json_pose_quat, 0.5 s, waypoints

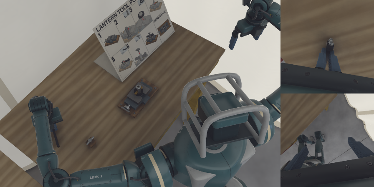R 333 -332 1143, 0 0 -100, 0 -100 0, 110. L 422 499 890, 0 -1 -100, -4 -100 1, 9. Base. Camera -229 393 2096, 46 -22 -86, -42 -91 0
{"right": {"position": [0.333, -0.332, 1.143], "rotation": [0.001, -1.000, 0.001, 0.000], "gripper": 0.110}, "left": {"position": [0.422, 0.499, 0.890], "rotation": [0.004, 1.000, -0.022, 0.001], "gripper": 0.009}, "base": [0.000, 0.000, 0.000]}

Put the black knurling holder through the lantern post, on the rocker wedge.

{"right": {"position": [0.333, -0.333, 1.143]}, "left": {"position": [0.412, 0.322, 0.951], "rotation": [0.002, 0.975, -0.224, -0.003], "gripper": 0.000}}
